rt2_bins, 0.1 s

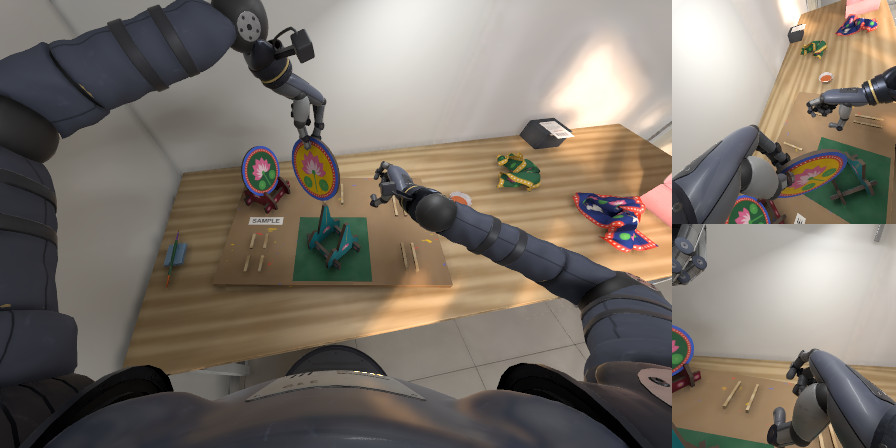R 557 -103 169, 39 49 -78, 92 -19 34, 27, tips 16 18 107, 17 76 108, 6 44 74, -10 40 66, -22 39 60. L 552 52 317, -25 1 -97, -74 64 20, 0, tips 14 -38 124, 22 -52 126, 6 -53 125, -10 -41 57, -22 -41 52. Camera 122 0 616, 58 0 -82, 0 -100 0

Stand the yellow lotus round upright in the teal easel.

0 128 128 128 128 128 128 185 128 128 128 128 128 128 128 128 128 128 128 128 128 128 128 110 122 127 143 117 117 255 128 128 128 128 128 128 128 128 128 128 128 128 128 128 128
